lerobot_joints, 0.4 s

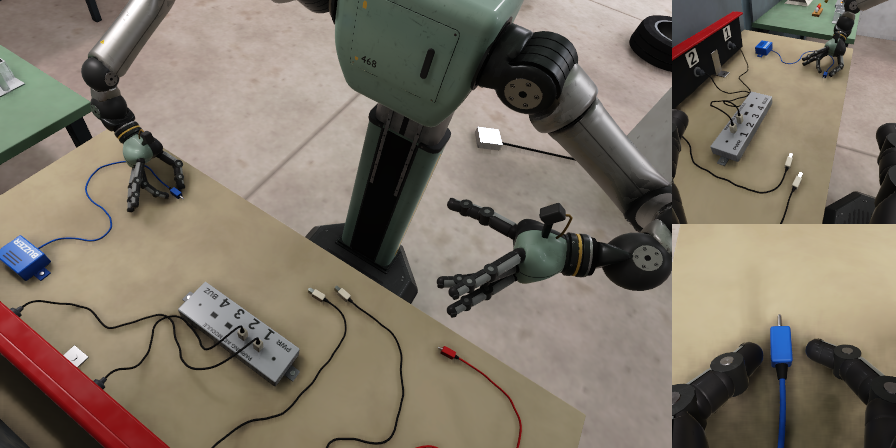R joints 39 76 -69 81 -49 48 96, 437 -381 17, 12 81 -58, 99 -7 10, 29, tips 0 -24 144, 23 103 129, 0 23 146, -23 102 129. L joints -13 62 41 125 -67 41 150, 419 260 358, 30 -91 -28, -95 -30 -5, 126, tips 0 76 145, 23 -103 129, 0 -74 147, -23 -103 129. Torso joints 795. Base. Camera 826 247 853, -54 -23 -81, -54 83 12
{"right_j1.pos": 39.2, "right_j2.pos": 76.0, "right_j3.pos": -68.6, "right_j4.pos": 80.8, "right_j5.pos": -49.3, "right_j6.pos": 47.8, "right_j7.pos": 96.0, "right_grip.pos": 23, "right_thumb_x.pos": 0.0, "right_thumb_y.pos": -23.9, "right_thumb_z.pos": 144.4, "right_index_x.pos": 23.0, "right_index_y.pos": 102.6, "right_index_z.pos": 129.0, "right_middle_x.pos": 0.0, "right_middle_y.pos": 22.9, "right_middle_z.pos": 146.2, "right_ring_x.pos": -23.0, "right_ring_y.pos": 102.3, "right_ring_z.pos": 129.2, "left_j1.pos": -12.7, "left_j2.pos": 61.7, "left_j3.pos": 40.9, "left_j4.pos": 125.5, "left_j5.pos": -66.9, "left_j6.pos": 40.8, "left_j7.pos": 150.2, "left_grip.pos": 100, "left_thumb_x.pos": 0.0, "left_thumb_y.pos": 75.5, "left_thumb_z.pos": 145.0, "left_index_x.pos": 23.0, "left_index_y.pos": -102.6, "left_index_z.pos": 129.2, "left_middle_x.pos": 0.0, "left_middle_y.pos": -74.1, "left_middle_z.pos": 146.5, "left_ring_x.pos": -23.0, "left_ring_y.pos": -102.6, "left_ring_z.pos": 129.2, "t1.pos": 794.8, "forward.pos": 0.0, "left.pos": 0.0, "turn_left.pos": 0.0}

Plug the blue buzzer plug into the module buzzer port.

{"right_j1.pos": 39.1, "right_j2.pos": 76.0, "right_j3.pos": -68.6, "right_j4.pos": 80.8, "right_j5.pos": -49.2, "right_j6.pos": 47.7, "right_j7.pos": 96.0, "right_grip.pos": 14, "right_thumb_x.pos": 0.0, "right_thumb_y.pos": -17.3, "right_thumb_z.pos": 145.0, "right_index_x.pos": 23.0, "right_index_y.pos": 102.8, "right_index_z.pos": 128.9, "right_middle_x.pos": 0.0, "right_middle_y.pos": 17.2, "right_middle_z.pos": 146.7, "right_ring_x.pos": -23.0, "right_ring_y.pos": 102.3, "right_ring_z.pos": 129.2, "left_j1.pos": -12.6, "left_j2.pos": 61.7, "left_j3.pos": 40.9, "left_j4.pos": 125.4, "left_j5.pos": -66.9, "left_j6.pos": 40.8, "left_j7.pos": 150.2, "left_grip.pos": 100, "left_thumb_x.pos": 0.0, "left_thumb_y.pos": 75.8, "left_thumb_z.pos": 144.9, "left_index_x.pos": 23.0, "left_index_y.pos": -103.1, "left_index_z.pos": 129.1, "left_middle_x.pos": 0.0, "left_middle_y.pos": -74.1, "left_middle_z.pos": 146.5, "left_ring_x.pos": -23.0, "left_ring_y.pos": -103.1, "left_ring_z.pos": 129.1, "t1.pos": 794.8, "forward.pos": 0.2, "left.pos": 0.0, "turn_left.pos": 0.0}
